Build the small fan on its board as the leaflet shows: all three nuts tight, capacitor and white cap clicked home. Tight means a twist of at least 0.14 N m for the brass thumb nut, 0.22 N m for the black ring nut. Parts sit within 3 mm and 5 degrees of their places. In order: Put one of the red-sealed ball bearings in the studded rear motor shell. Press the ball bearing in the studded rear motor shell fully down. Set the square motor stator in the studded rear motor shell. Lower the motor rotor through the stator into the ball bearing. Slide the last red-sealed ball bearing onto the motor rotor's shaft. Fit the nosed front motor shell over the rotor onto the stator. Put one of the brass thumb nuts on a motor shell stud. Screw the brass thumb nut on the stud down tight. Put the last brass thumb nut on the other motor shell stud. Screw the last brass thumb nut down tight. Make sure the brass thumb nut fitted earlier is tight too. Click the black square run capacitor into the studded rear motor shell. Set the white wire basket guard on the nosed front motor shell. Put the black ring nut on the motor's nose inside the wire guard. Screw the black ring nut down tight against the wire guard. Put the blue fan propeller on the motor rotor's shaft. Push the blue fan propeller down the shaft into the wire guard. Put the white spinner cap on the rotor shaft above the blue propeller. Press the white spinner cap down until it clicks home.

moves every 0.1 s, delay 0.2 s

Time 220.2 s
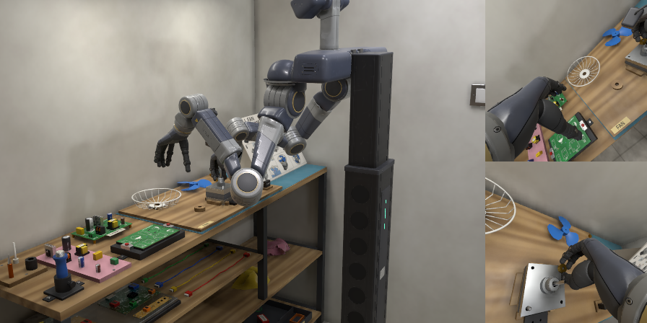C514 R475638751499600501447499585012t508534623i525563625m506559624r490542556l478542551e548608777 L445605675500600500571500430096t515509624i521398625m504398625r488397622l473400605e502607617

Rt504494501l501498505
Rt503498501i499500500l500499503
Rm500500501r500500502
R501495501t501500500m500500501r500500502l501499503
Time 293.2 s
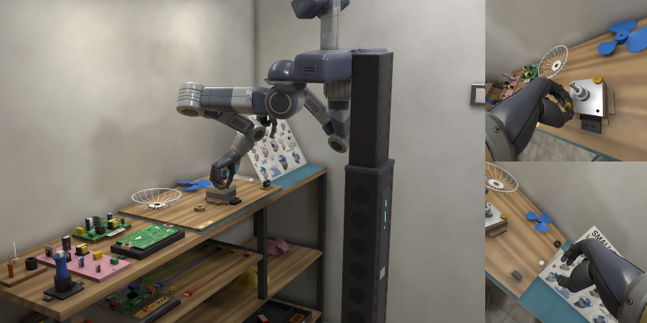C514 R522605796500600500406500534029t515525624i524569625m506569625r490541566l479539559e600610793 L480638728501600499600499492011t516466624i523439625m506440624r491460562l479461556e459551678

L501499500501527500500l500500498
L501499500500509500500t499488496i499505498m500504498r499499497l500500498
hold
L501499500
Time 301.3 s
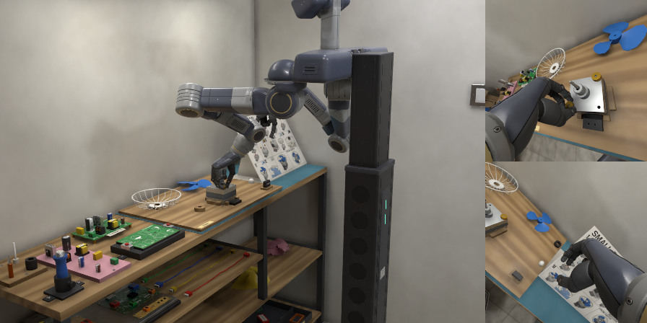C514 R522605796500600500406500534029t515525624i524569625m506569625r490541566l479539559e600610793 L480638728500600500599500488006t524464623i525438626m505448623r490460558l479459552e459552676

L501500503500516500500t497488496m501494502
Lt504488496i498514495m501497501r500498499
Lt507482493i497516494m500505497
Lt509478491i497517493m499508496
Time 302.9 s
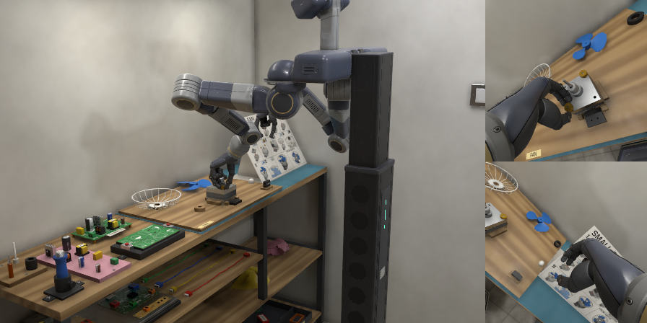C514 R522605796500600500406500534029t515525624i524569625m506569625r490541566l479539559e600610793 L480638729501600500590499457017t509468623i524435625m506437624r490457556l478458551e458546670

L501500500500466500500
L501500500500460500500e506526524
L501500499500459500500
L501499499499460500500t502501500m500499500r500501502l500501501e508523519
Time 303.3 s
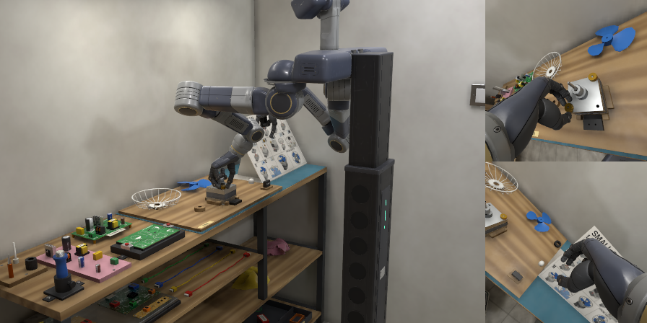C514 R522605796500600500406500534029t515525624i524569625m506569625r490541566l479539559e600610793 L480638729501600500600499501017t509469623i524435625m506437624r490457556l478458551e459554678

L501500498499463500500
L501500499500477501500t503502501m500499501r500503503l501503503
L500501499t504502501i499500500m500499501r500501506l501501505
L500500499500499500500m500499501r500501505
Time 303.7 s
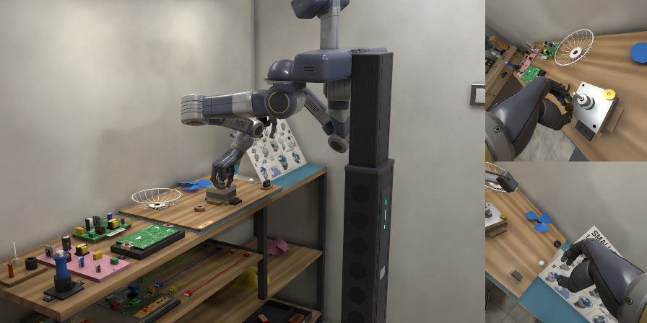C514 R522605796500600500406500534029t515525624i524569625m506569625r490541566l479539559e600610792 L480638729500600500587500550019t511470623i524435625m506436624r490459558l478460552e462563684

Ll500500502
Lt501500500r500500502l500500502
Lt501496500i500504500m500504500r500500503l500501503
Li500505500m500505500
Lt501496500i500505500m500505500
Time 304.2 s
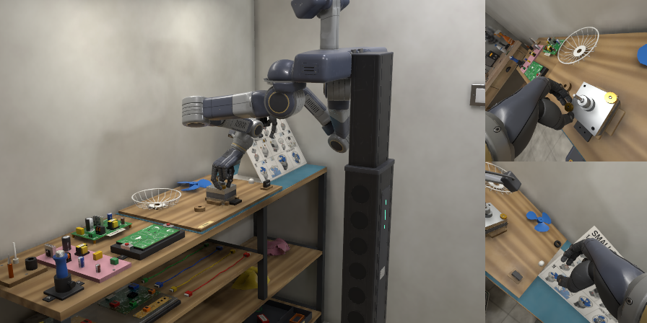C514 R522605796500600500406500534029t515525624i524569625m506569625r490541566l479539559e600610792 L480638729500600500586500551021t514471624i524435625m506435625r490460563l479461557e462563684

Lt501500500i500501500m500501500
Lt502485495i499507497m499507496r500500499l500499499
Lt504471487i498514494m499513492r500500497l501499497
L500500499500502500500t505462480i497518492m499518490
L500499499500511500500t505464481r500500497l501499497e498492498
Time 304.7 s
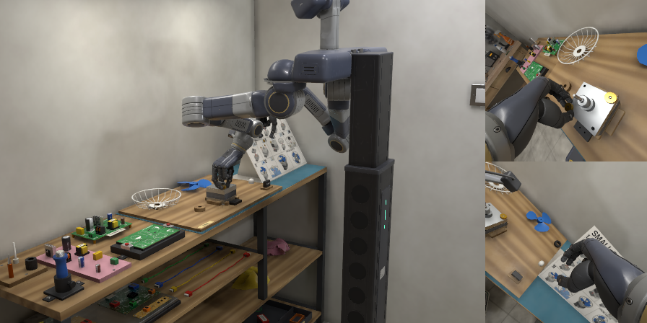C514 R522605796500600500406500534029t515525624i524569625m506569625r490541566l479539559e600610792 L480639729500600500586500550012t515467624i524440625m506440625r490460565l478461559e462563684

L500499498500521500500t505464481i496518492r500500497
L500499499501525500500l500500498e495485491
L500499499501525500500t502465482r499500497l500500498
L500499499500525500500
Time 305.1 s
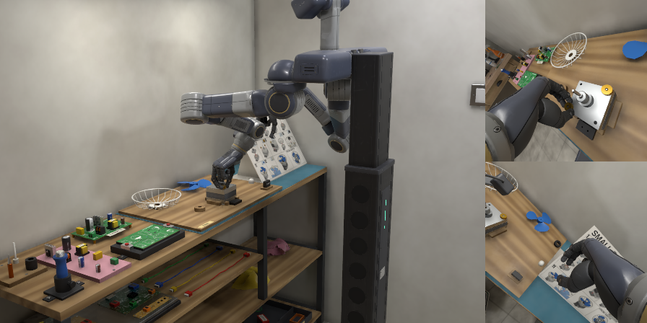C514 R522605796500600500406500534029t515525624i524569625m506569625r490541566l479539559e600610793 L480639729500600500595500531009t518465623i524440625m507442624r491460561l479460555e461560683

L500499500500525500500t498465482m499514493r500499497l500499498e496485488
L500499500500526500500t496466483m499513494l500499498
L501499501500526500500t494467483m499511494r500499498e497482487
L501499501501525500500t491469485m500510495r500499499l500499499
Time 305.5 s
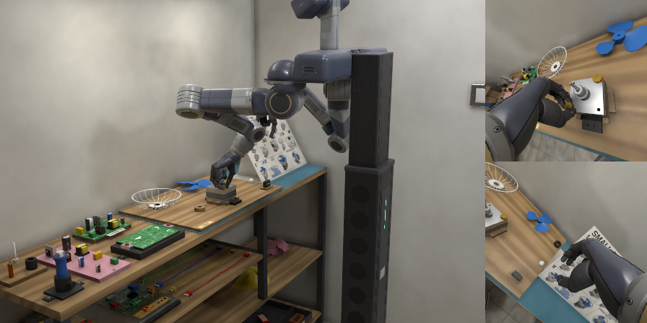C514 R522605796500600500406500534029t515525624i524569625m506569625r490541566l479539559e600610793 L480639728500600500600500493008t523465623i523440625m506444623r490459558l479459553e459554677

L501499501501524500500t490471485i498518493m500508495
L501499502500515500500t489472487i498517494m500507496r499499499
Lt488473487i498516494m500505496r499499499
Lt487474488m501505497
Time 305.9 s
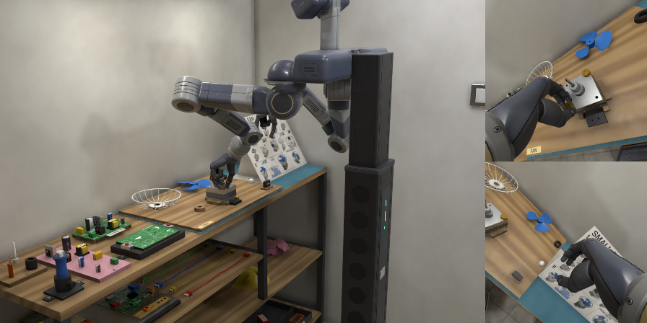C514 R522605795500600500406500534029t515525624i524569625m506569625r490541566l479539559e600610793 L480639728500600500591500457007t523464623i523438625m505446623r490458557l478458551e458547670

L501499502500501499500t486476489i499516495m501504497
Lt486476489
Lt487476488i498516495
Lt510480492i497517495m500507497
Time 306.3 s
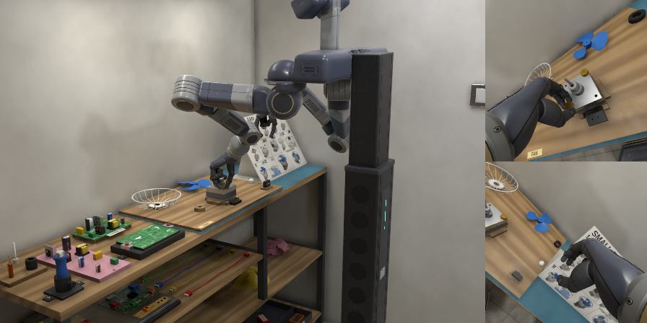C514 R522605796500600500406500534029t515525624i524569625m506569625r490541566l479539559e600610793 L480638727500600499590500456001t507459621i524439625m506447622r490458556l478458551e457546669

L505500501t512490497i497513496m499508497r500499500
Lt511499502i499506498m499505498r500500502l501501501
Lt509512506i500497500m499497500r500501503l501501503
Lt507521507i500491500m500492500r500502507l501502504
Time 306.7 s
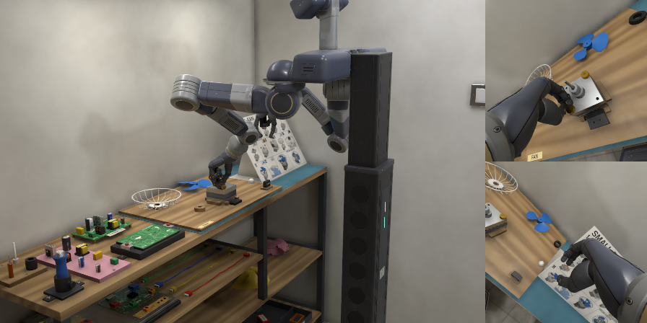C514 R522605796500600500406500534029t515525624i524569625m506569625r490541566l479539559e600610793 L479638729500600500590500456000t506449617i523444625m506444625r490457556l478458551e457546669

Lt508525508i500491501m500494500r500501504l501502507
Lt509528508
Lt511531507i500498500r500500502
Lt513533507l500500501
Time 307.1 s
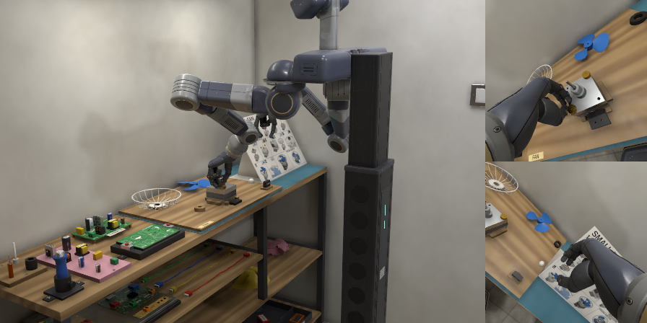C514 R522605796500600500406500534029t515525624i524569625m506569625r490541566l479539559e600610793 L478638728499600500590501456002t508452618i523435625m506436625r490459562l479461558e457545669

Lt515535507r500500502
Lt516536506r500500502
Lt518537505
L505505501500497500500t511518502
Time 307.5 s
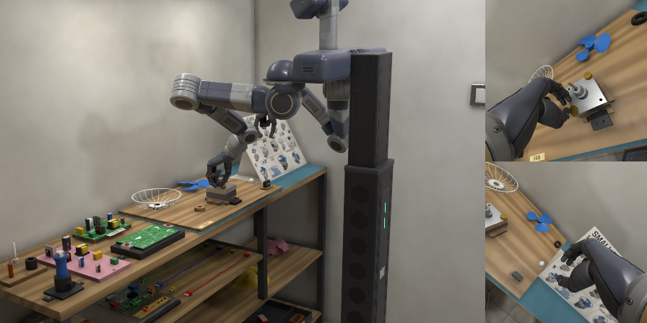C514 R522605795500600500406500534029t515525624i524569625m506569625r490541566l479539559e600610793 L479637728500600500590500455023t514473624i523435625m506435625r490459565l479461559e457545668

L500500501500493500500t494489500r500501501e501503507
L499499500501479500500t490480499
L499499499501465500500t492483499e504521522
L501500498500460500500
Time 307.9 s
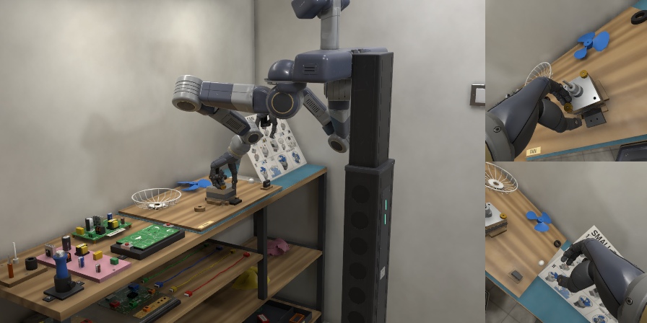C514 R522605796500600500406500534029t515525624i524569625m506569625r490541566l479539559e600610793 L480638729500600500593500464035t521484626i523435625m506435625r490460566l479461559e458547671

L502499499499460500500e507523522
L501499499499460500500
L501500499500462500500e508520516
L501501499500477500500
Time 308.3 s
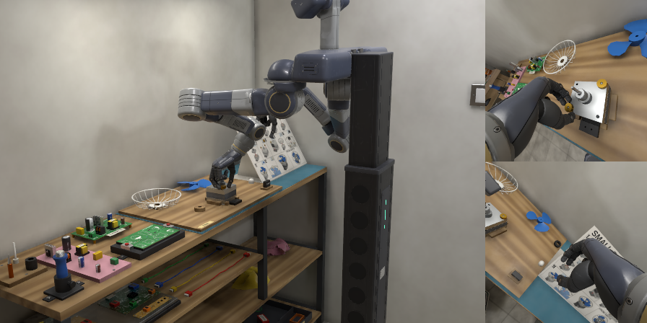C514 R522605796500600500406500534029t515525624i524569625m506569625r490541566l479539559e600610792 L480638729501600500597499524022t516472625i523435625m506435625r490460566l479461559e460557680

L500501499500493500500
hold
Lt499499499
L500500499t499495499i500503500m500504500
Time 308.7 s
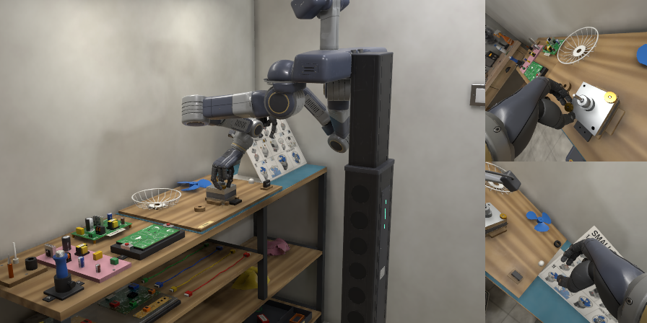C514 R522605796500600500406500534029t515525624i524569625m506569625r490541566l479539559e600610793 L480638729501600500586499550022t516472625i523435625m506435625r490460566l479461559e462562684

Li500504500m500505500
Lt500496500i500504500m500505500
Lt500502500i500504500m500504500
Lt501500500i500499500m500501499
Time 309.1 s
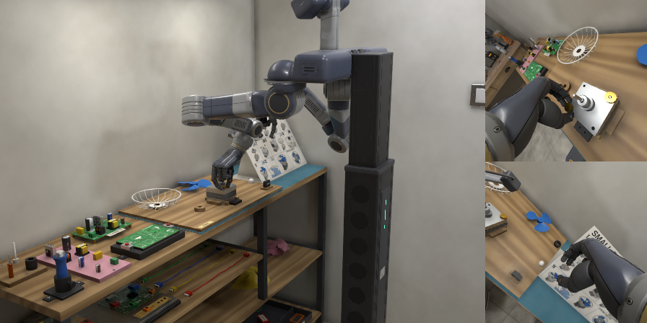C514 R522605796500600500406500534029t515525624i524569625m506569625r490541566l479539559e600610793 L480639729501600500587499550015t515469624i523438625m506439626r490460566l479461559e462562684

Lt502484495i499506498m500507496r500499498l500500499
Lt504469488i498513495m499514493r500500497l500500497
Lt504467485i498516494m499516492r500500497l501500497
L500499499500501500500m499517492r500500497
L500499499500510500500t503471488m500515493r500500497l501499498
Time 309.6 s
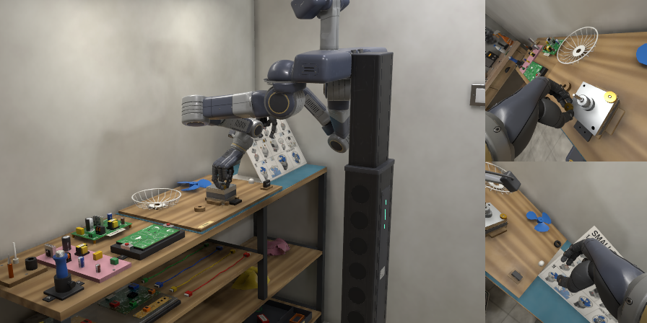C514 R522605796500600500406500534029t515525624i524569625m506569625r490541566l479539559e600610793 L480639729501600500587499550011t515466624i523440625m506441625r490460564l479461557e462562684

L500499498500521500500t502474489i497512495m500514493r500500497l500500498
L500499498500525500500t502475490i497511496r500500497l500500498e495485491
L500499499501525500500t501477490i497510496m499512494r500499497l500500498
L500500499501525500500t500478491i498509496m499511495l500499498
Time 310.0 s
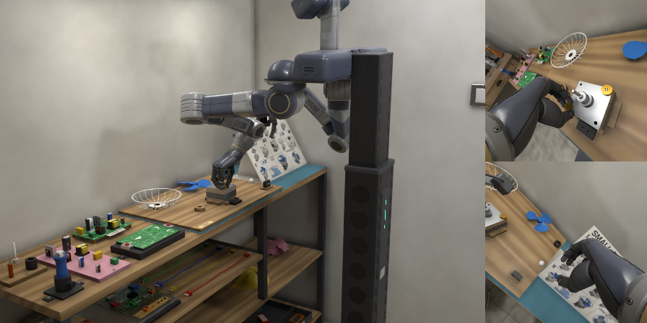C514 R522605796500600500406500534029t515525624i524569625m506569625r490541566l479539559e600610793 L480639729501600500597499526010t517466624i524441625m506442625r490460560l479461554e461559681

L500499499500525500500t499479492r500499498l500499498e496485488
L500499499500525500500r500499498
L500499500500525500500t498478491i497510496l500499499e496483485
L500499500501525500500t498477491i497511497r499499499l500499499
